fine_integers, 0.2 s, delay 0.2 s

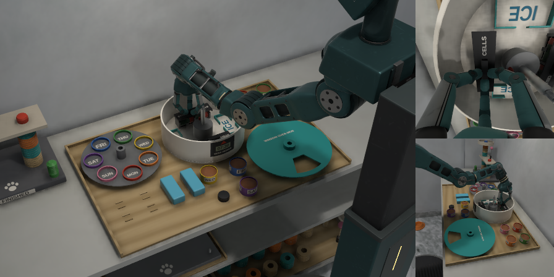R 664 13 76, 1 -4 -100, -73 68 -4, 11, tips 0 -14 152, 12 7 152, -11 6 151. Base. Camera -566 960 1333, 57 -48 -67, -64 -77 0
66428,1342,7590,12497,-28685,685,1062,0,-1375,15172,1246,719,15162,-1100,635,15146,0,0,0

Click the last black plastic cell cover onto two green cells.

66446,1386,6355,12495,-28701,724,0,0,-976,14972,795,269,14909,-948,584,15094,5,0,-4
